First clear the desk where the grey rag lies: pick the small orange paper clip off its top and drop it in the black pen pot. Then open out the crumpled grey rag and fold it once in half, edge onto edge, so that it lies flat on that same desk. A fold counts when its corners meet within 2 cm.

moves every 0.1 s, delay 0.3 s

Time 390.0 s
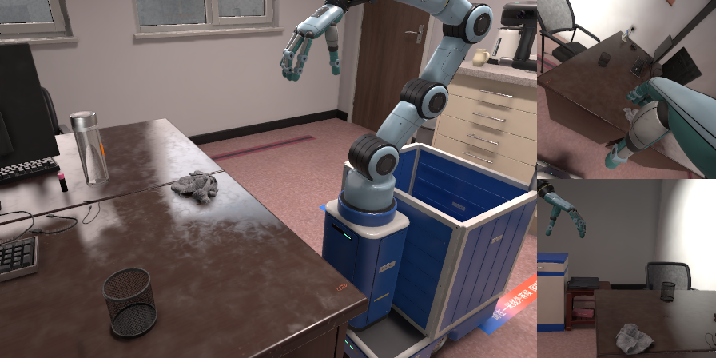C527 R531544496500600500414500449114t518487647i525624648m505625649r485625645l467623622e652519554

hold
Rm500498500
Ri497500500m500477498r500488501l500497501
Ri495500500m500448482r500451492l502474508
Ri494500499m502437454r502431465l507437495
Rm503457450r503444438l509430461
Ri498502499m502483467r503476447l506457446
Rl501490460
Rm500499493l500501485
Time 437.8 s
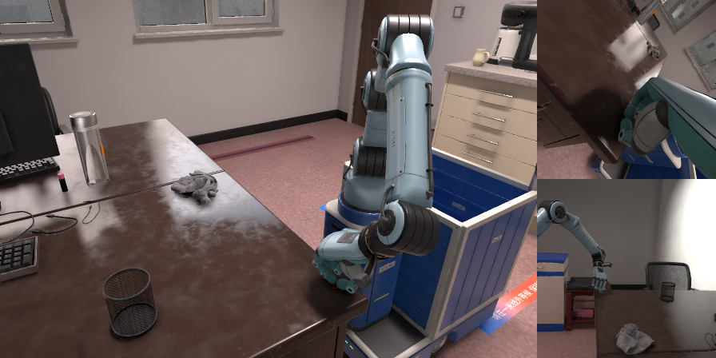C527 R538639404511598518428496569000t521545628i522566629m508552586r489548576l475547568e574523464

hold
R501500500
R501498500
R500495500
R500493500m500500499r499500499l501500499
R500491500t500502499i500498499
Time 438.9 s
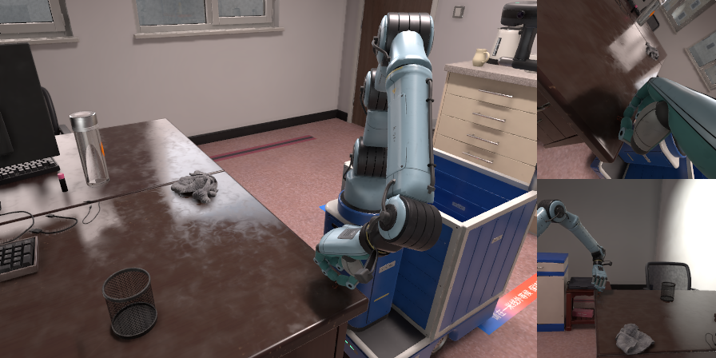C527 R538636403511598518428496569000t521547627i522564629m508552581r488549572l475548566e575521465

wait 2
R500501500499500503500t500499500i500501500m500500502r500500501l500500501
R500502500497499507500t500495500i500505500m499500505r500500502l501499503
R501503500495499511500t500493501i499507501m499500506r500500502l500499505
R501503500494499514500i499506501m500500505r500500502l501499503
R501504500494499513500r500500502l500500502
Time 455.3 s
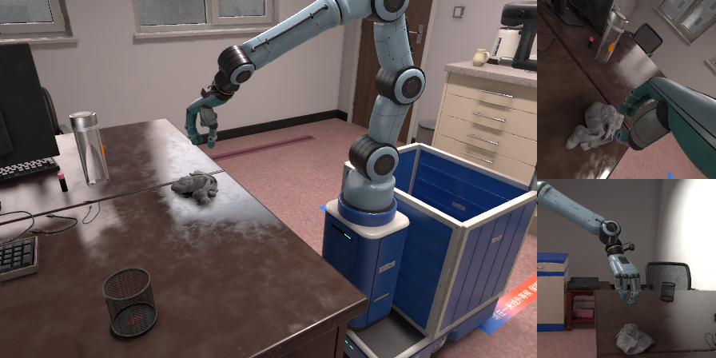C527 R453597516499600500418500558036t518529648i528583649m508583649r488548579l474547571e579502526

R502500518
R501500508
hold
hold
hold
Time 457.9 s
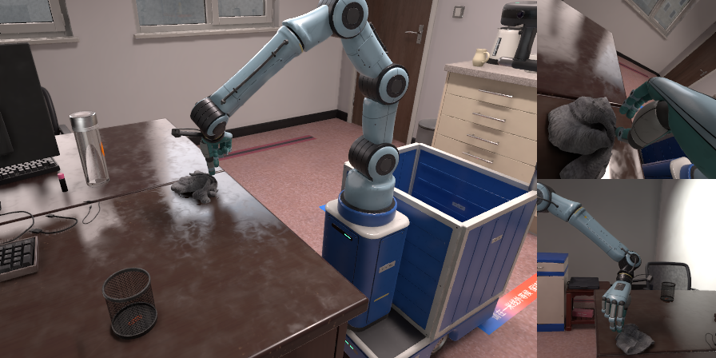C527 R456625518499599514494486599028t518533648i528578649m508578649r488548579l474546571e547512513

hold
hold
hold
R499501500
R498502500t500501501i500497500m500498500
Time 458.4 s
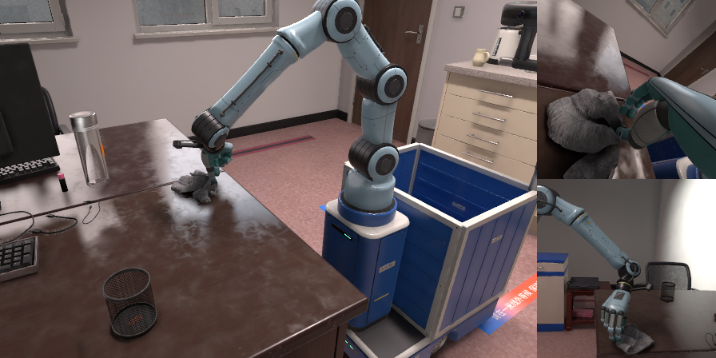C527 R456631519499599514494486599028t518533648i528578649m508578649r488548579l474546571e544514512

R498503500t500504501i500494500m500494500
Rt500505500i500494500
Rt500506500i500494500m500494500
Rt500506500i500494500m500494500
Rt500505500i500494500m500494500
Rt500506500i500493500m500494500
Rt500506500i500493500m500494500
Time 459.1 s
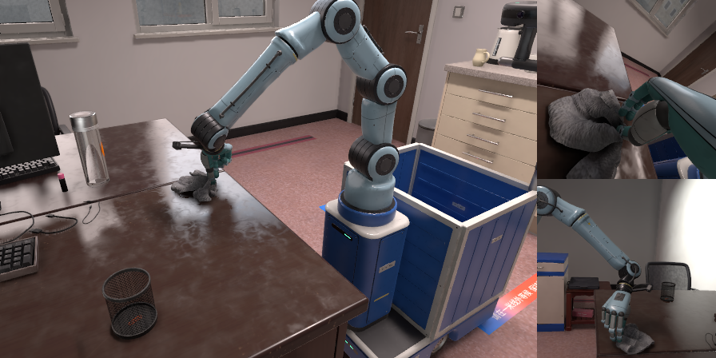C527 R455632519499599514494486599015t518538648i528571650m508571650r488548579l474546571e543514512

Rt500506499i500493499m500494499
Rt500506499i500493498m500494499
Rt500506500m500495500
Rt500503499i499497499m500498499
Rt501509497i498495499m499495498r500500499l501500499
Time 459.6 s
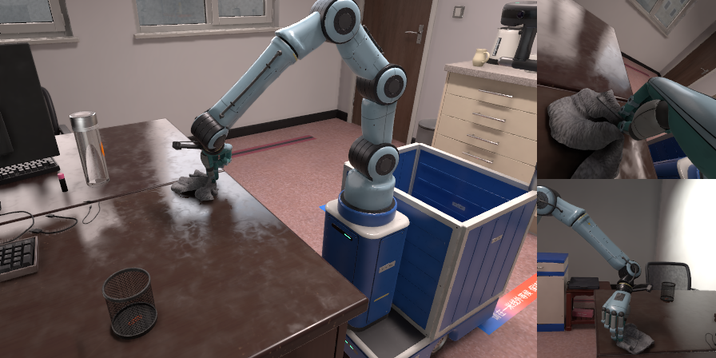C527 R455632519499599514494486599000t518546648i529561650m508562649r488548579l474546571e543514512

Rt502516494i497492497m499491495r500500496l501500497
Rt502521493i497490496m499489495
Rr500500496l501501497
R500498499m498490495r500500497l501501497
R499491498r500500497l501501497
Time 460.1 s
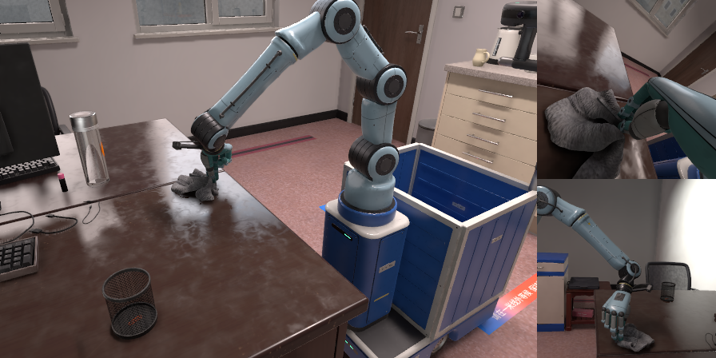C527 R455632519499599514494486599000t517546649i528559649m508560650r489548576l475546569e543514512

R498481495r500500497l500500497
R497467492r499501497l500500497
R496455488r499501497
R495446486r500501497l500501498
R496443484l500501498
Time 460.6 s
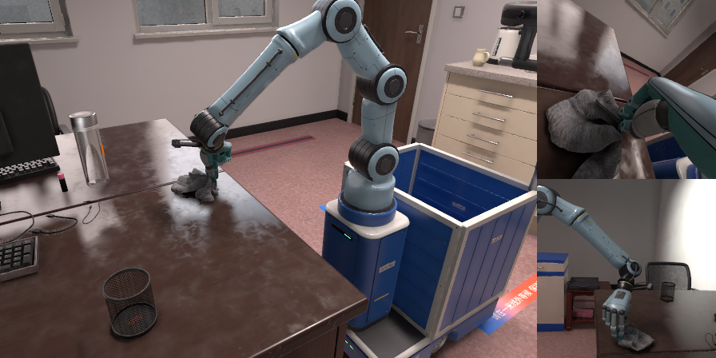C527 R455628518499599514494486599000t516548648i529559649m507560650r489548571l475548564e545513512

R499443482500498499500r500501498
R503445479499496499500r499502498l500501499
R506448477497490499500
R509450475495485499500
R513452473494482498500
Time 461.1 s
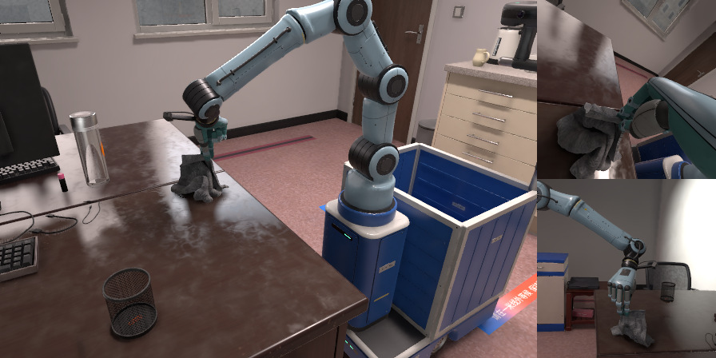C527 R454604511499599514493486599000t516548648i529559649m507560650r488549567l474549561e553508513

R515454471493481498500
R516457472494481498500
R515460474494482498500
R512469479495486499500
R509477485496490499500
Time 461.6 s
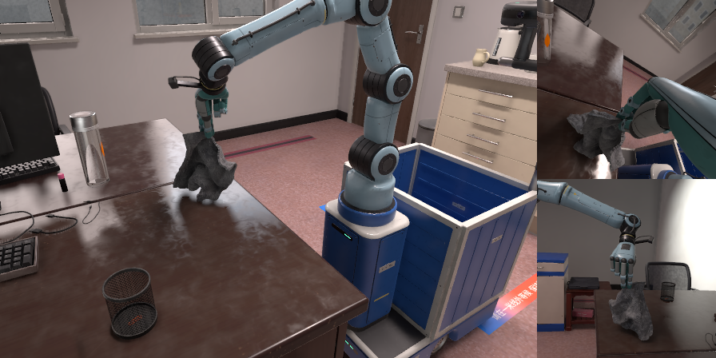C527 R458583499499600506470494595000t517548648i529559649m507559650r488551567l474549561e567502518

R505488492
hold
hold
hold
hold
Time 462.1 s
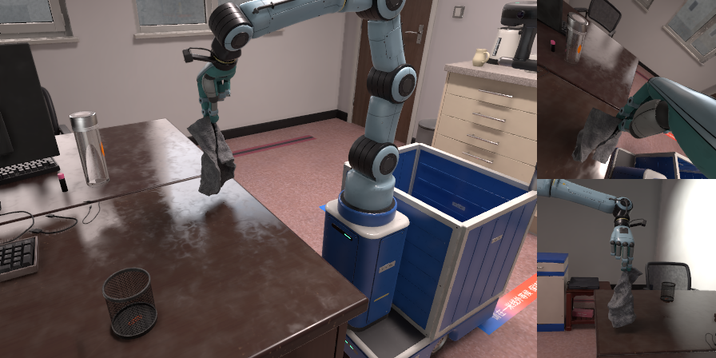C527 R463572492500600501454500589000t517548648i529559649m507558649r488551567l474549561e574501520

hold
hold
hold
hold
hold
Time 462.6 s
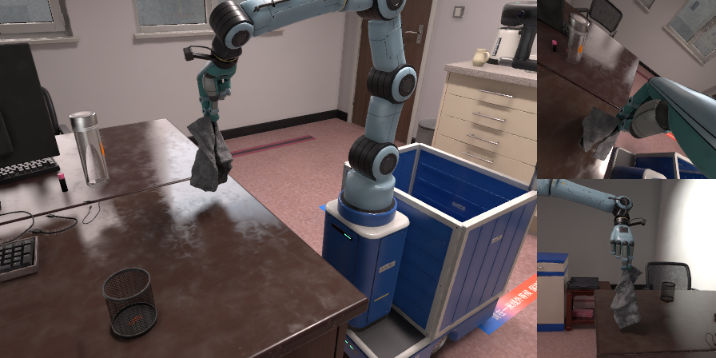C527 R463571492500600500454500589000t517548648i529559649m507558649r488551567l474549561e574501521

hold
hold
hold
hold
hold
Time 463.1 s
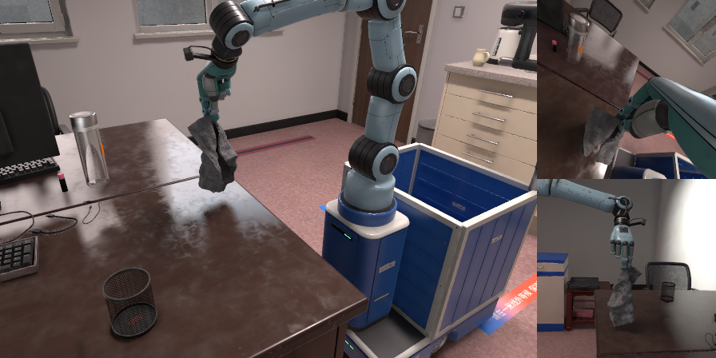C527 R463571492500600500454500589000t517548648i529559649m507558649r488551567l474549561e574501521

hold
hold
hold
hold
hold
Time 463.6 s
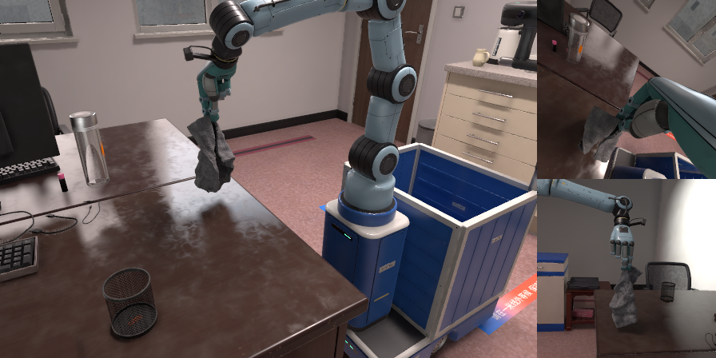C527 R463571492500600500454500589000t517548648i529559649m507558649r488551567l474549561e574501521

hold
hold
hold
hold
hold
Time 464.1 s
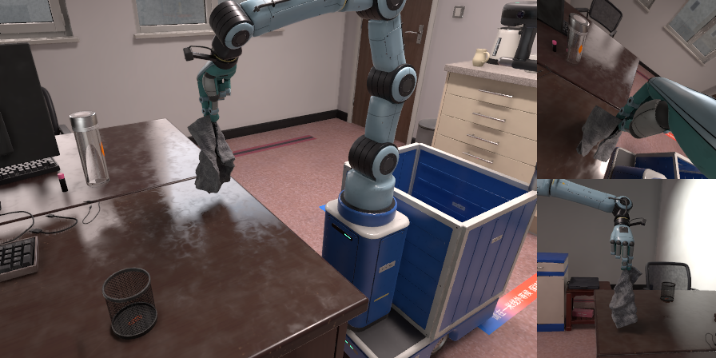C527 R463571492500600500454500589000t517548648i529559649m507558649r488551567l474549561e574501521

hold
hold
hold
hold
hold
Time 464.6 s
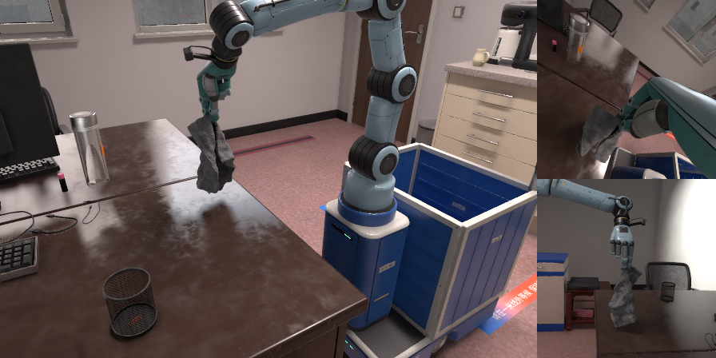C527 R463571492500600500454500589000t517548648i529559649m507558649r488551567l474549561e574501521

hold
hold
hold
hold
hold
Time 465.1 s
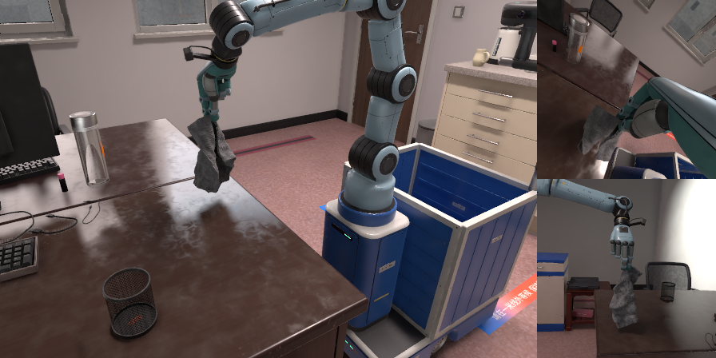C527 R463571492500600500454500589000t517548648i529559649m507558649r488551567l474549561e574501521

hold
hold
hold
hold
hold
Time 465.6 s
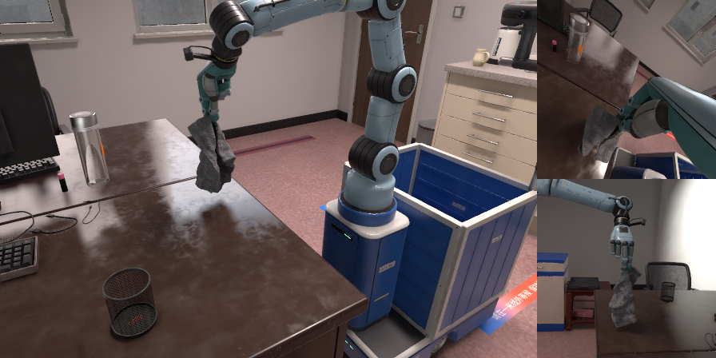C527 R463571492500600500454500589000t517548648i529559649m507558649r488551567l474549561e574501521

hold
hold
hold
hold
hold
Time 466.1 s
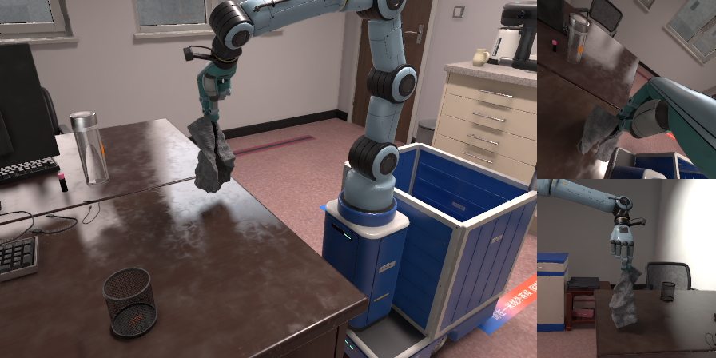C527 R463571492500600500454500589000t517548648i529559649m507558649r488551567l474549561e574501521

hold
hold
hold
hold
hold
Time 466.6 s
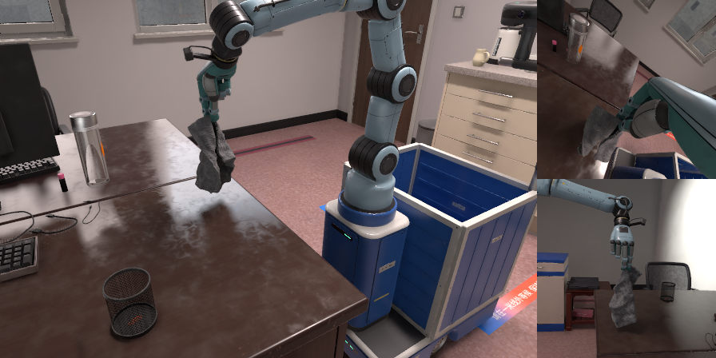C527 R463571492500600500454500589000t517548648i529559649m507558649r488551567l474549561e574501521

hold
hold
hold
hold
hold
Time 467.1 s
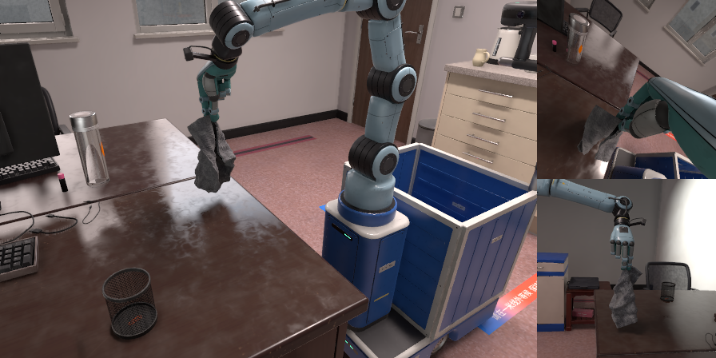C527 R463571492500600500454500589000t517548648i529559649m507558649r488551567l474549561e574501521

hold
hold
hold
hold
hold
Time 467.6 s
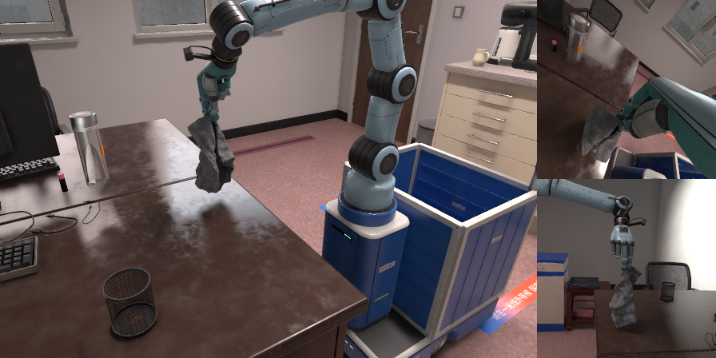C527 R463571492500600500454500589000t517548648i529559649m507558649r488551567l474549561e574501521

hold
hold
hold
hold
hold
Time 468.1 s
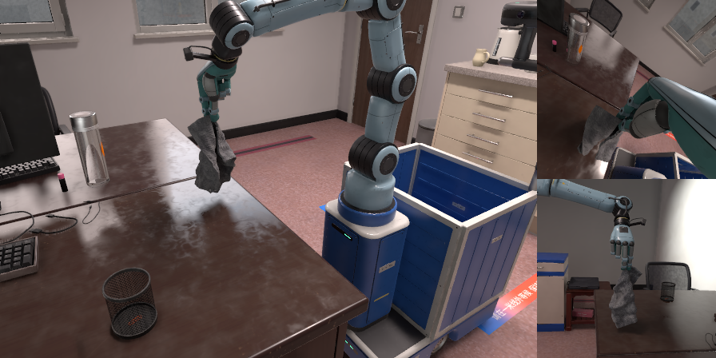C527 R463571492500600500454500589000t517548648i529559649m507558649r488551567l474549561e574501521

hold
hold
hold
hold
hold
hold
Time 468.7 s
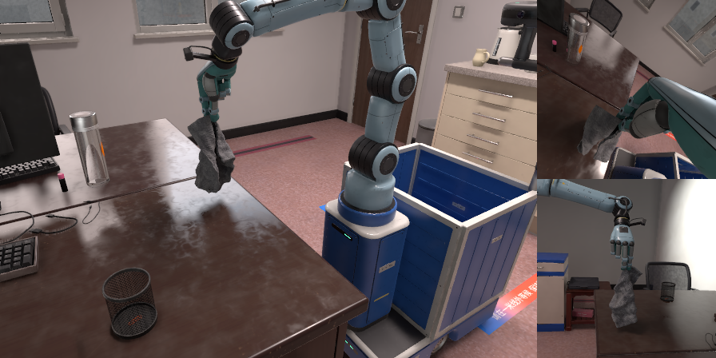C527 R463571492500600500454500589000t517548648i529559649m507558649r488551567l474549561e574501521

R501500497500496500500
R503500494500492500500
R505500489500487500500
R507500485500483500500
R508500482500479500500
R509499481499478500500
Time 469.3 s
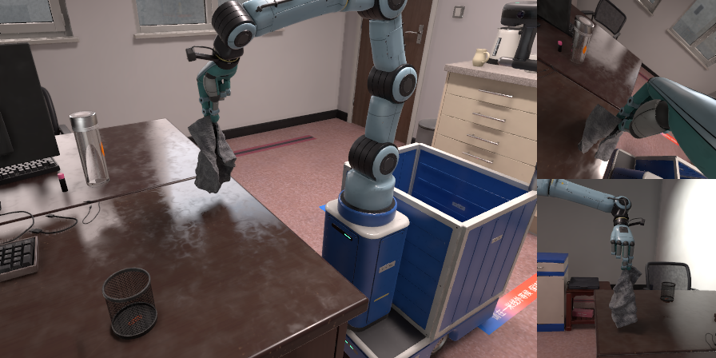C527 R464572490500600500447500585000t517548648i529559649m507558649r488551567l474549561e576500521

R509499481499477500500
R509500481499477500500
R509500481500477501500
R510500481500477501500
R510499481499477500500
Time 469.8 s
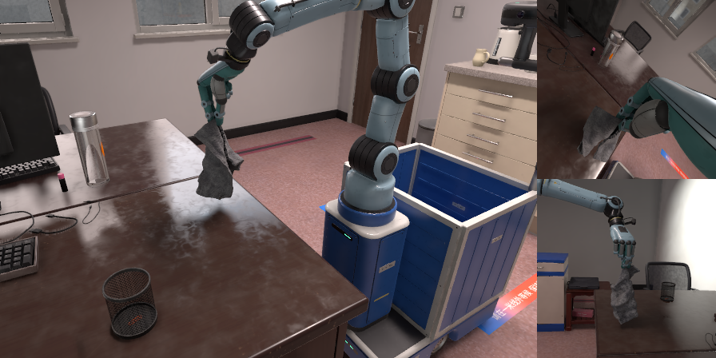C527 R467571482500600500422500563000t517549648i529559649m507558649r488551567l474549561e583500525

R509500481499478500500
R509500481499478500500
R509500481499477500500
R510500481499477500500
R510499481499477500500
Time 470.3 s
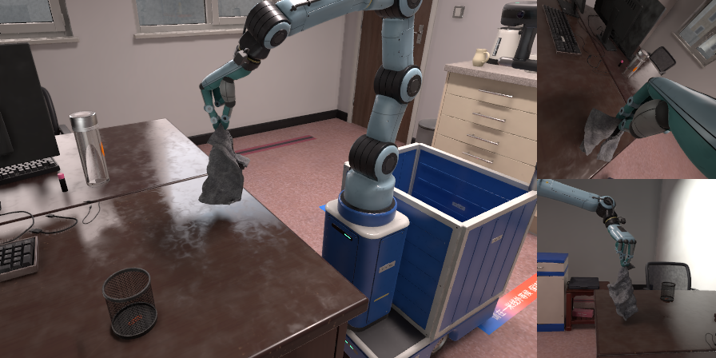C527 R471572473500600501405500533000t517549648i529559649m507558649r488551567l474549561e589500530

R510500481500477500500
R510500482500477500500
R510500482499477500500
R510500482499477500500
R510500482499477500500
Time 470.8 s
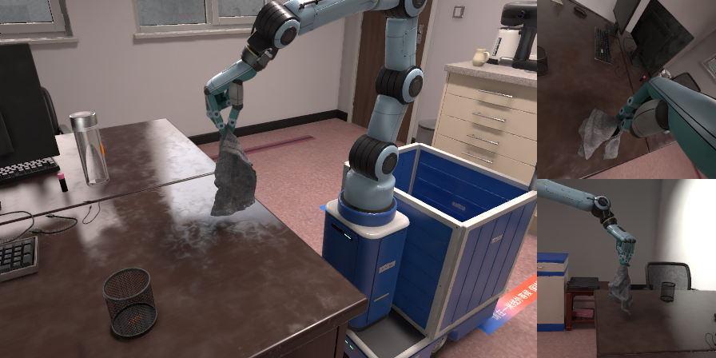C527 R476572465500600501400500498000t517549648i529559649m507557648r488551567l474549561e593500532

R510501482499478500500
R510501482499478500500
R510501482499477499500
R511501482499477499500
R511501482499477499500
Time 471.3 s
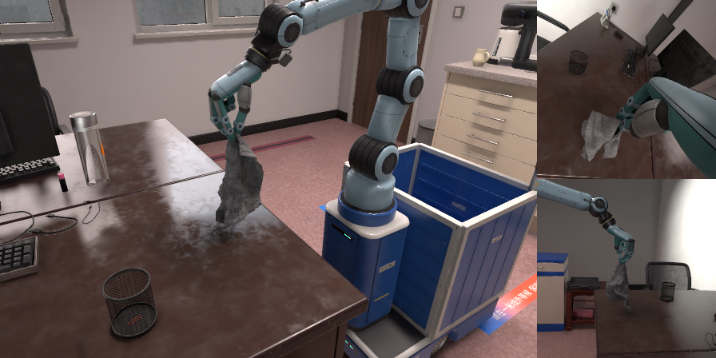C527 R480572456499600501407500464000t517549648i529559649m507557648r488551567l474549561e595500534

R511501482499477500500
R511502482499477500500
R512502482499477499500
R512502482499477499500
R512502482499477499500
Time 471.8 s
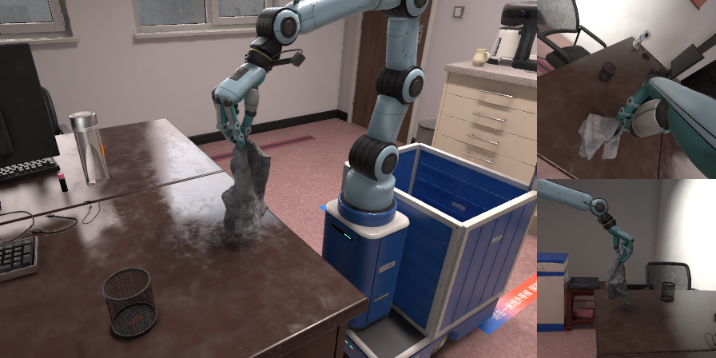C527 R485573448499600501425500434000t517549648i529559649m507557648r488551567l474549561e594500533

R512502483499477499500
R512502483500477499500
R512502483500477499500
R513502482500477499500
R513502483499477499500
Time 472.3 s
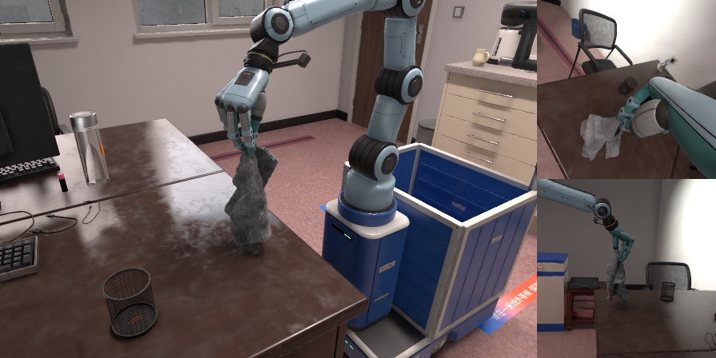C527 R490574441499600501453500412000t517549648i529559649m507557648r488551567l474549561e590500530

R513502483499477499500
R512503483499477499500
R512503482500477499500
R512503482500477499500
R512502483500478499500
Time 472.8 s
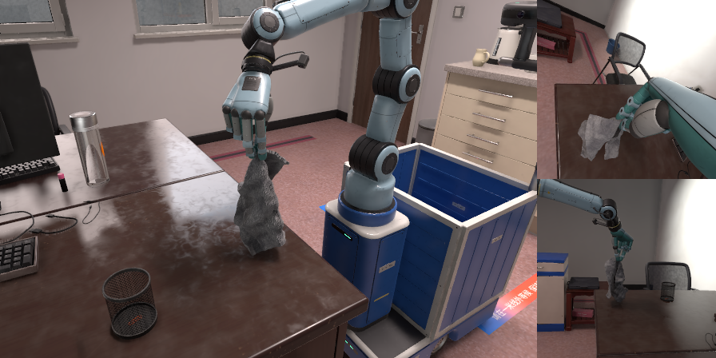C527 R496574433499600500486500401000t517549648i529559649m507557648r488551567l474549561e584500526

R511502485500480499500
R509502488499484499500
R507501491499488499500
hold
hold
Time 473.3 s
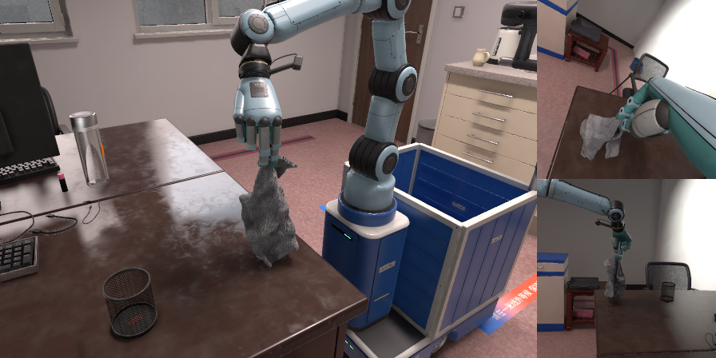C527 R501576426499600500518500402000t517549648i529559649m507557649r488551567l474549561e576501520

hold
hold
hold
hold
hold
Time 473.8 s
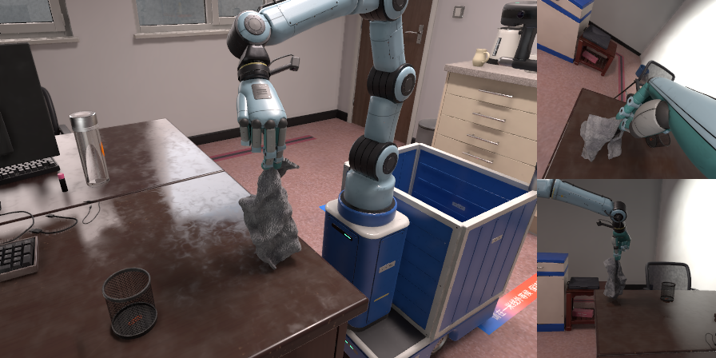C527 R502576425500600500523500403000t517549648i529559649m507557649r488551567l474549561e575501519

R497505493
R494511484
R490518473
R487522467
R486526464500500500500
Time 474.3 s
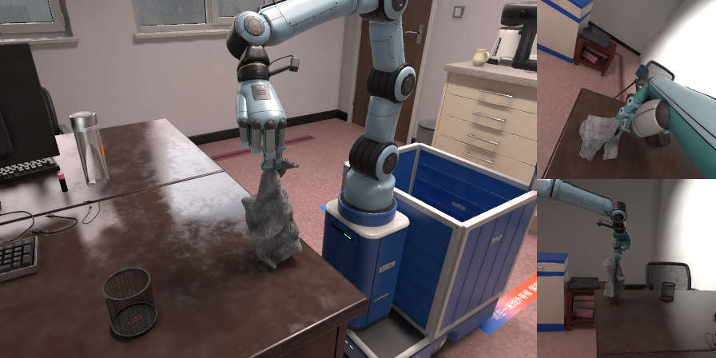C527 R501577422500600500523500403000t517549648i529559649m507557649r488551567l474549561e573501517

R486529464
R487532466
R487535468
R488536469
R488536470
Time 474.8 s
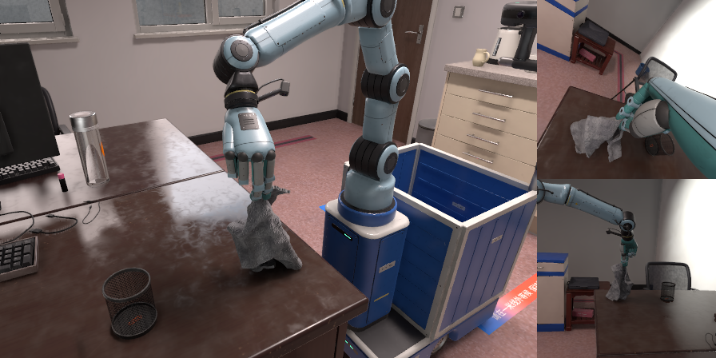C527 R495589408500600500523500403000t517549648i529559649m507557649r488551567l474549561e562505506

R488536470
R488537470
R488537470
R488537470
R489536469
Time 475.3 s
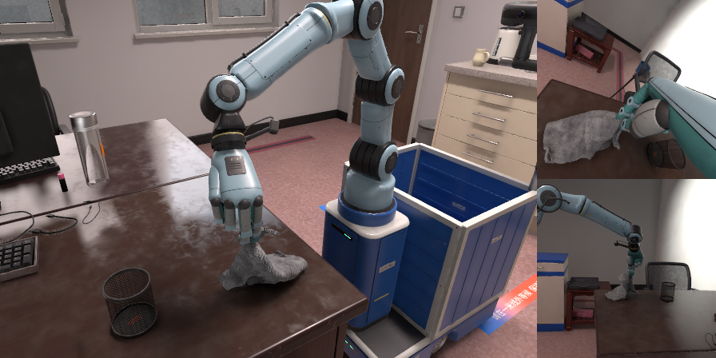C527 R490605394501600500523500403000t517549648i529559649m507557649r488551567l474549561e552512494

R488536469
R488533470
R488529470
R488524470
R489521470
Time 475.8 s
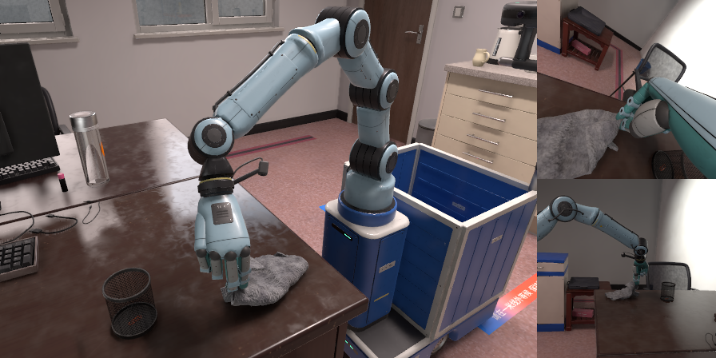C527 R484620380501600500523500403000t517549648i529559649m507557649r488551567l474549561e542521481

R490517474
R492512479
R494506487
hold
hold
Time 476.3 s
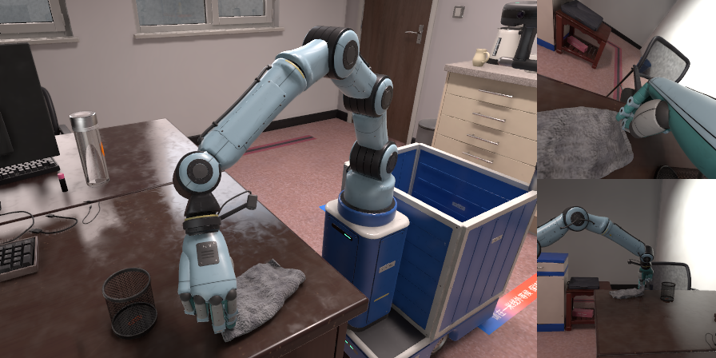C527 R480629368500600500523500403000t517549648i529559649m507557649r488551567l474549561e535530471

hold
Rt503516494
Rt502510496i498496498m500499498r500499502l501499502
Rt502498499i499506500m501508500r500499504l501499504
Rt501490500i500514501m501514501r500498509l501497507
Rt501488501i500513500m501513501r500499506l501498507
Ri499508500r500500502l500499505
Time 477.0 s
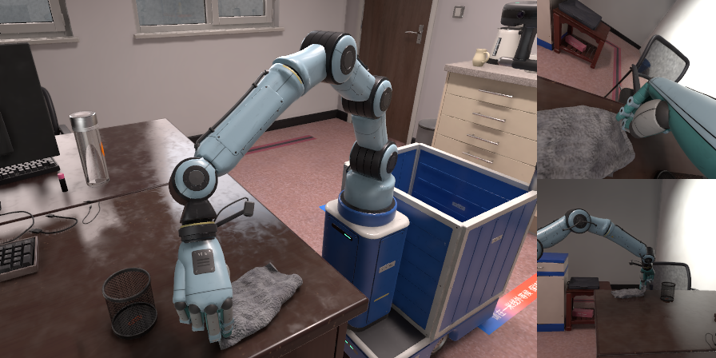C527 R479630367500600500523500403000t517550648i529560649m507559648r488550568l474549562e534531470

Rt500497500r500500502l500500502
Ri499500500r500499503l500500502
Rt500499500r500499503
R500498500t500497500i501502500m500503500r500500502
R500495500t500498500i501502500m500502500r500500501
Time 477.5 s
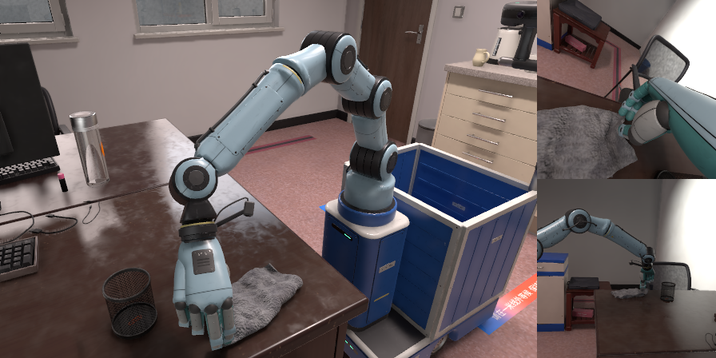C527 R479630367500600500523500403017t518539648i528573649m508573649r488548576l474546570e534531470

R500486500t500495500i500505500m500505500
R501477501t500493500i500507500m500507500
R502468504500503500500t500493500i500507500m499507500
R503465508500507500500
R504471511500513500500
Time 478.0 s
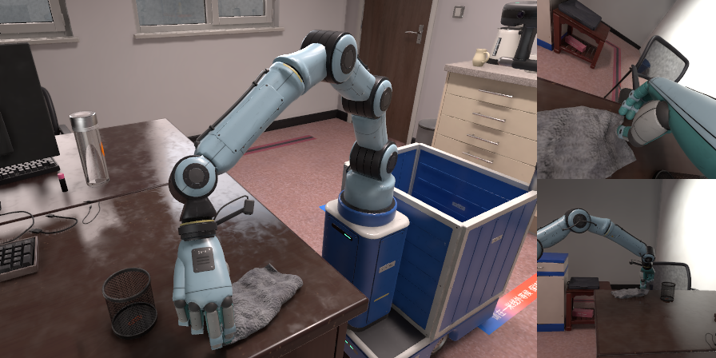C527 R479627367500600500523500403025t518535648i528577649m508577649r488548578l474546571e535530471

R504480512500518500500
R505489513501522500500
R505491513501523500500
R505492514500523500500
R505493515500523501500
